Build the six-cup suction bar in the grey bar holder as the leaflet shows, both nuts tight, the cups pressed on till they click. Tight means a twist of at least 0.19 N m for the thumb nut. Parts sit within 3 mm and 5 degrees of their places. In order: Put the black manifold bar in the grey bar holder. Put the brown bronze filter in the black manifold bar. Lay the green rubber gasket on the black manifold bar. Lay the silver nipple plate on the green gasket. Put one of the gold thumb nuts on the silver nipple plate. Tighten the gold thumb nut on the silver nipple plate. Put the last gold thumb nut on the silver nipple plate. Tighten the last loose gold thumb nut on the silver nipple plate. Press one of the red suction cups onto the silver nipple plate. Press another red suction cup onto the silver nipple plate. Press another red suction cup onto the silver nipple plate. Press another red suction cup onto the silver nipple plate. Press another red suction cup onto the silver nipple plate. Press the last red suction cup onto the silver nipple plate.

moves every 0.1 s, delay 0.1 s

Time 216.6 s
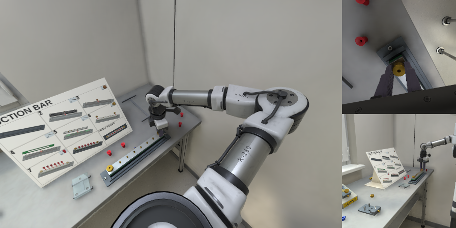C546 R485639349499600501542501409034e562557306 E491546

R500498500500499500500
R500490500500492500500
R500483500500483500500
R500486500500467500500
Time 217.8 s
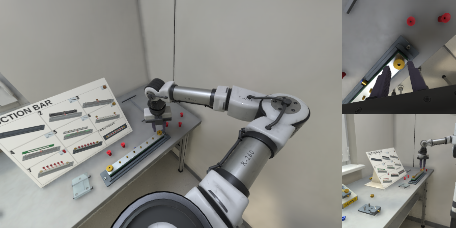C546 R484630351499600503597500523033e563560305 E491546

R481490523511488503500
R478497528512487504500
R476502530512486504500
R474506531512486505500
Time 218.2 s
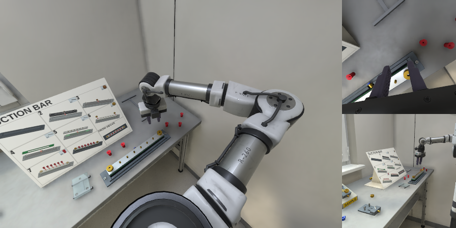C546 R475626361492598517592500540033e560562310 E491546

R473509533511486506500
R472511536511486507500
R470512538511485507500
R469513538510485508500
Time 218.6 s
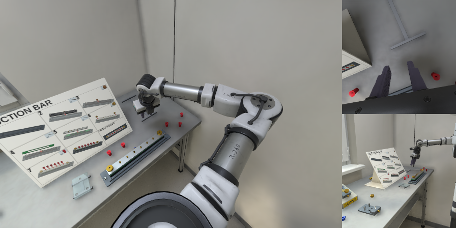C546 R463630375479593529581500559033e555570316 E491546

R467512537510485508500
R466511536510485509500
R465509534509485509500
R464506530508485509500
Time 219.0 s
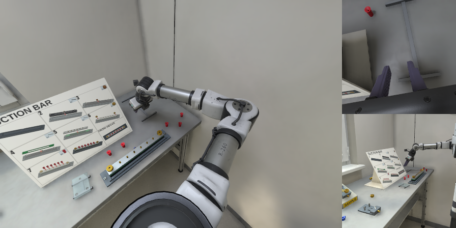C546 R447635392459584534564500577033e547581322 E491546

R463502526507485509500
R463498522507485510500
R464495518506485510500
R466495514505486509500
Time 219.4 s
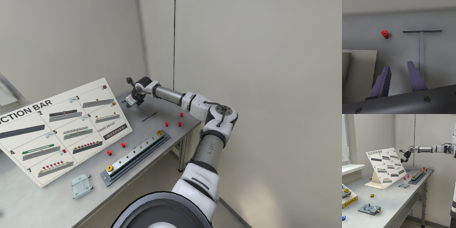C546 R433636400443576531547500588033e537590327 E491546

R469495511504488509500
R474497508503489508500
R479499506503491506500
R485502504502494504500
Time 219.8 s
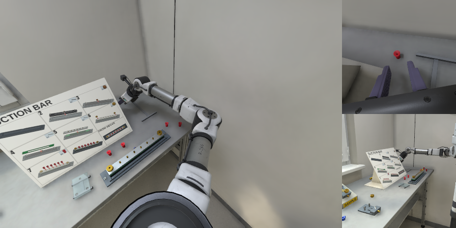C546 R421634404429567523531500595033e528598329 E491546

R490505502501496503500
R495505501
hold
hold
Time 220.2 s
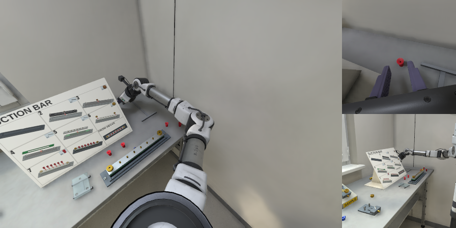C546 R417636405426564520526500597033e525600329 E491546

hold
R491507503
R482515506
R479521507
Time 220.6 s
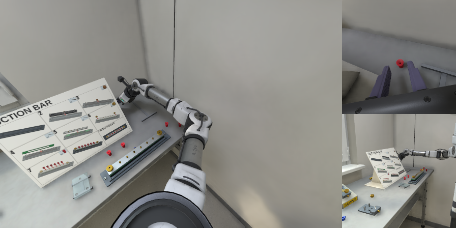C546 R413639406426564520526500597033e522601330 E491546

R484521506
R489518504
R494514502
R497508501
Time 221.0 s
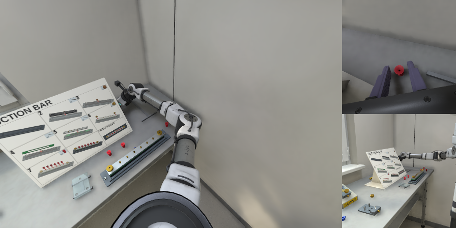C546 R408646408426564520526500597033e515605331 E491546

R499503500
hold
R500500500500500500467
hold
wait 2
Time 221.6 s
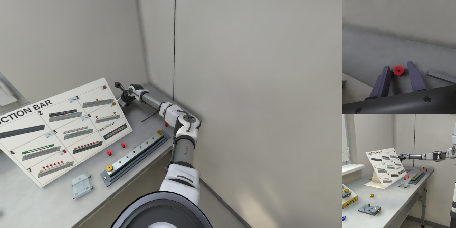C546 R408647408426564520526500597031e515605331 E491546

hold
hold
hold
hold
R502491501500501500500
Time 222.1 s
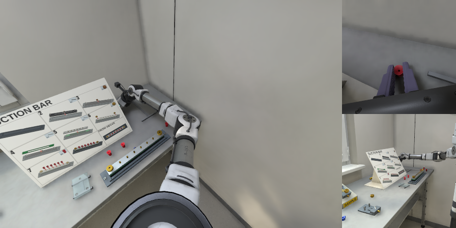C546 R408647408426564520526500597016e515605331 E491546

R507482501500502500500
R518475502500506500500
R529474503500511500500
R539477504500515500500
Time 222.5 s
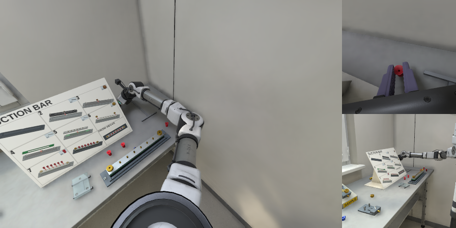C546 R413639409428564525532499595016e523599330 E491546

R545483503500517501500
R548489501500518500500
R548493499499519500500
R547494497499519500500
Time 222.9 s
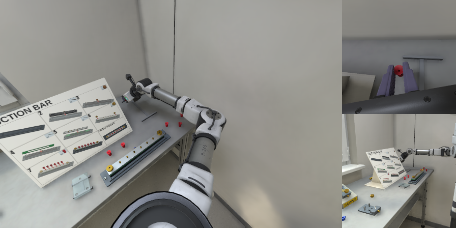C546 R432632410436564543555499583016e541592325 E491546

R548496495500518500500e534496479
R548497491500518500500
R547498488499519500500
R547498485499519500500
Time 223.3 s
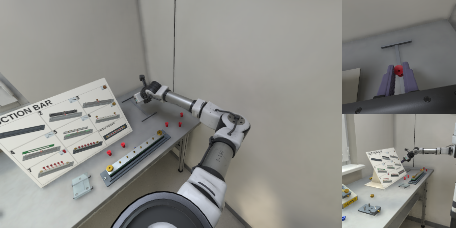C546 R453631407450564559576499565016e555592315 E491546

R547498483500518500500
R547499481500518500500
R547499479499519500500
R547499478499519500500
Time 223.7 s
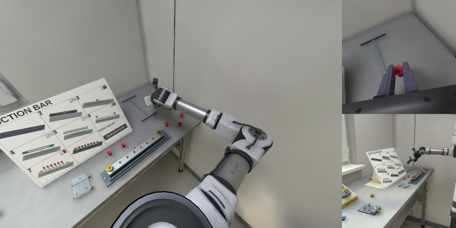C546 R473630400467563570590500543016e566596303 E491546

R546499478499518499500e519505473
R543500480499517499500e517502475
R539500482500516500500e513502478
R533501486500513500500e510504481
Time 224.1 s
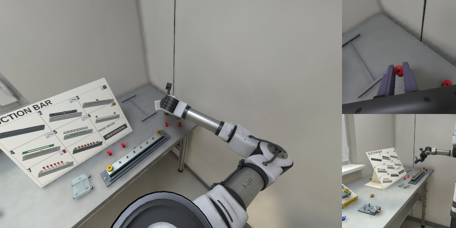C546 R492629392486564576598500518016e574597292 E491546

R527501489499511499500
R521501492499508499500
R515500495500506500500
R508500498
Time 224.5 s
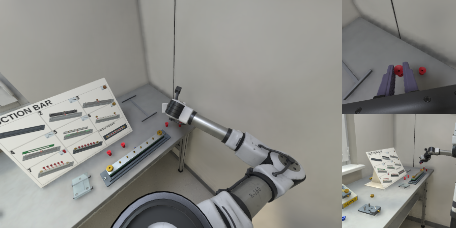C546 R503629387498564577600499503016e577599287 E491546

R502500500500501500500
R500500500
hold
hold
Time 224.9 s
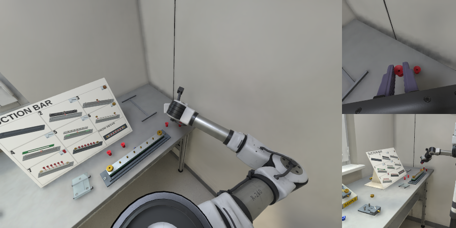C546 R504629387499564577600500501016e577599287 E491546

B499503500
B497508500
B494513500
B491519500
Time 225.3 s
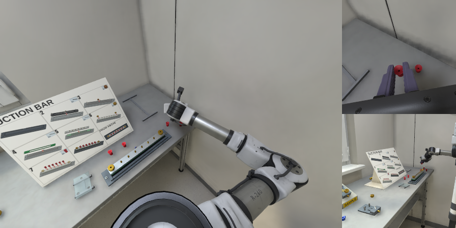C546 R504629387499564577600500502016e577599286 E491546

B489524500
B487529500
B485533501
R500500500 B483536501
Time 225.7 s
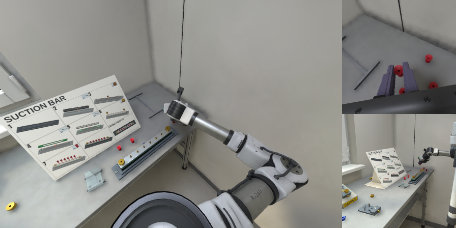C546 R504629387499564577600500502016e577599286 E491546

B482539500
B481541500
B481543500
B481543501
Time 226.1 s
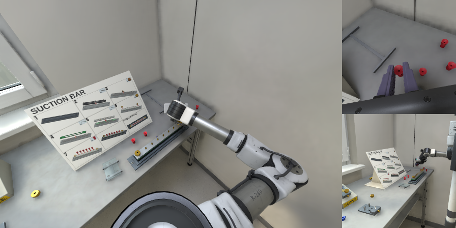C546 R504629387499564577600500502016e577599287 E491546

B481543500
B481542500
B481541500
B482539501
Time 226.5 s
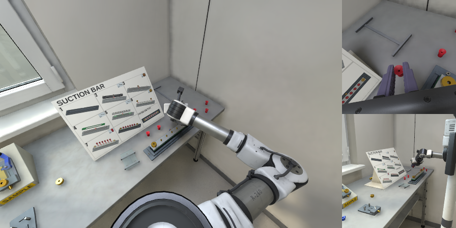C546 R504629387499564577600500502016e577599287 E491546

B484536501
B486532500
B487528500
B489523500
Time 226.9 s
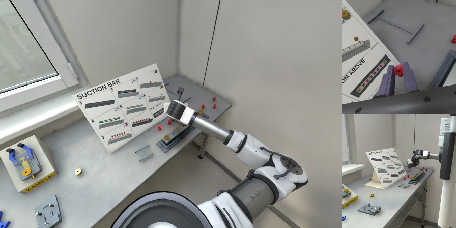C546 R504629387499564577600500502016e578599287 E491546

B492518500
B495512500
B497507500
hold
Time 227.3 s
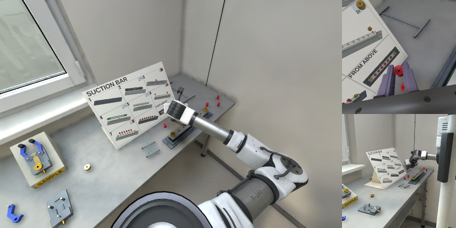C546 R504629387499564577600500502016e577599287 E491546

hold
hold
hold
hold
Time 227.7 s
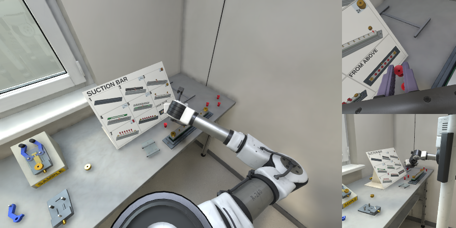C546 R504629387499564577600500502016e577599287 E491546

R509500498500503500500
R519500496500507500500
R530499494500512500500
R537499495500515500500
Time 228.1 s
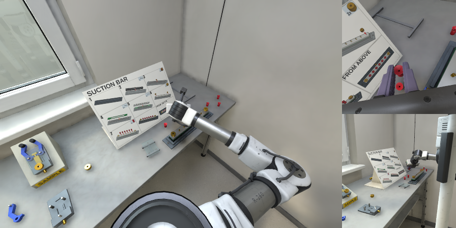C546 R511629386506564577600500492016e578600283 E491546

R544500497500517500500
R548500500500518500500e503500491
R546500503500518500500e503496495
R542501505500517500500e501498499
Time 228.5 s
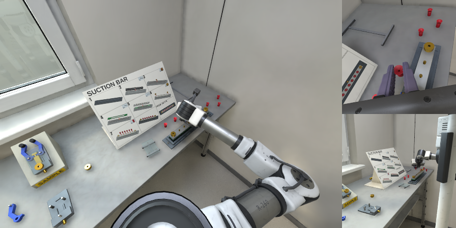C546 R533629386527564572593501464016e580600279 E491546

R535503506500514500500
R529505506499511500500
R521507505499508499500
R513508503500506499500
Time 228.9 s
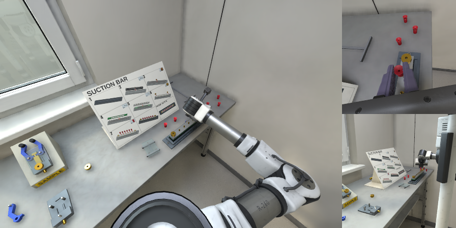C546 R543631389537565567588500452016e580600280 E491546

R506506502
R502502501
hold
hold
R496501497
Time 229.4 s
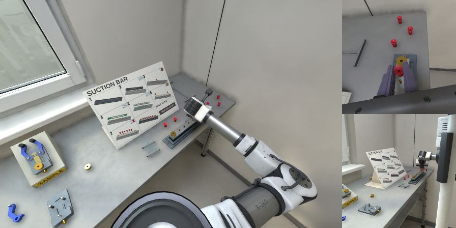C546 R545632389539564566586500449016e579601280 E491546

R493501494500500499500
R494502494
R495503497
R498504499
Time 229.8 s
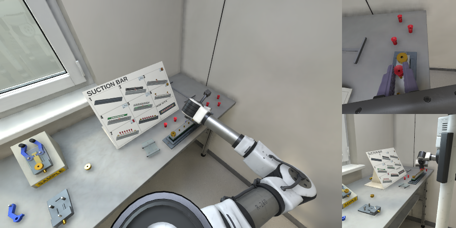C546 R543633387540564566586499449016e579602280 E491546

R499505499
R500506499
R500506500
R500507500500500500500
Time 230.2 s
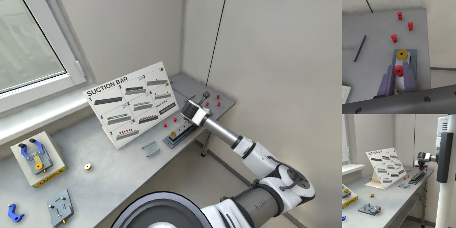C546 R542635387540563566586499449016e579603280 E491546

R500506500
R500505500
R500505500
hold
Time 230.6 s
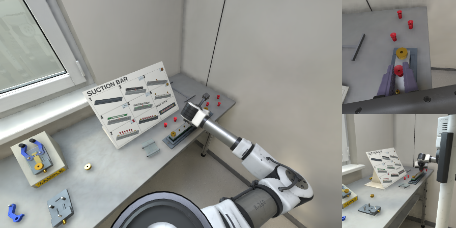C546 R542637387540563567586499449016e579604280 E491546

hold
R500503500
R500501500499500500514
hold
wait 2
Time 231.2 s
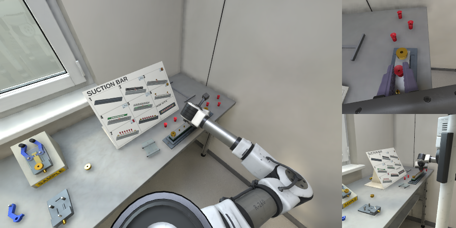C546 R542637387540563566586498449023e579604280 E491546

hold
hold
R500498500
R500490500
R500481500500500500504
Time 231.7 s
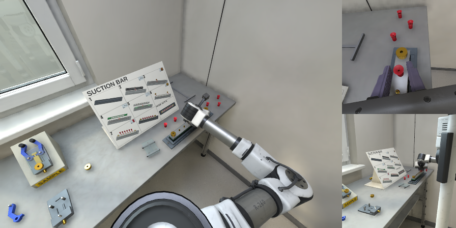C546 R542636387540563566586499449030e579603280 E491546

R504477505
R509478511
R519486522500500501500
R527495531e498491509
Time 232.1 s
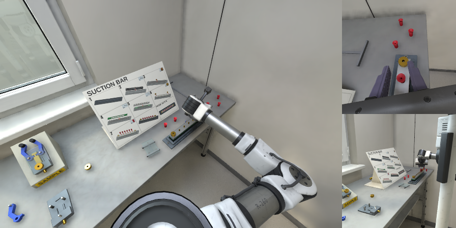C546 R545627390540563566586499449034e579599282 E491546

R532503536
R533506538
R533507538
R532507537
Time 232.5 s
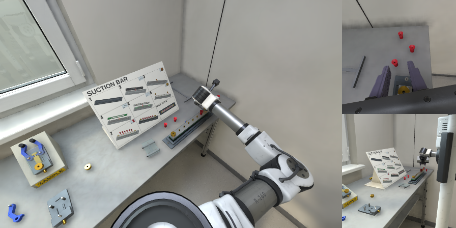C546 R558629406539564566586499449034e577597288 E491546

R529507533
R526507529
R522506525501500501500
R517507520
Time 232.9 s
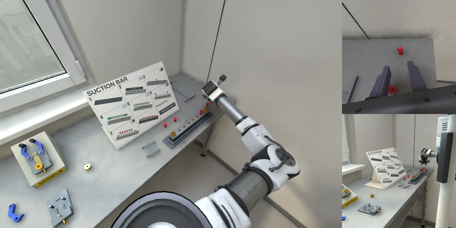C546 R569632419539564566586499449034e572597295 E491546

R512509513
R507510508
R503506504
hold
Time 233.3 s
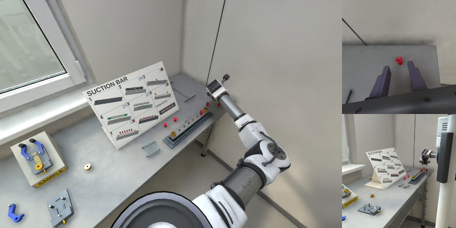C546 R574635425539564566586500449034e570598297 E491546

R500500500
hold
R501502502
R506508510
R510514518
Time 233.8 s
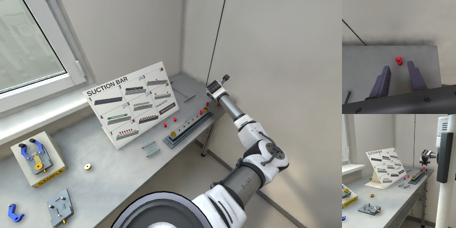C546 R574636426539564566586500449034e569599298 E491546

R512519519
R510521517
R507519511500499499500
R504514507
